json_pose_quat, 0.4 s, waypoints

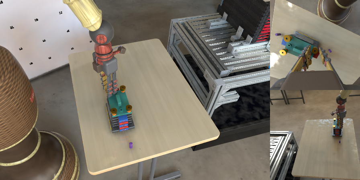R 534 -65 839, 0 0 -100, -52 86 0, 33. Camera 512 -713 1538, 14 66 -74, 98 -20 1
{"arm": {"position": [0.534, -0.065, 0.839], "rotation": [0.001, -0.268, 0.963, -0.002], "gripper": 0.033}}

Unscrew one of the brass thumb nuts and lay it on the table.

{"arm": {"position": [0.534, -0.065, 0.840], "rotation": [0.001, -0.273, 0.962, -0.002], "gripper": 0.019}}
